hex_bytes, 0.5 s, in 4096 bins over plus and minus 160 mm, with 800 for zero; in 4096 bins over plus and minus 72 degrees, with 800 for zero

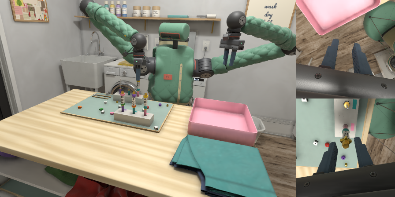R -50 292 1098, 0 100 0, 4 0 100, 33. L 431 171 1004, 0 100 0, -52 0 85, 27. Camera 1322, 1 36 93, 100 -3 0

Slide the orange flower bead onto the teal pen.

8737D06DC7FE803792B307FF800800800800800C07
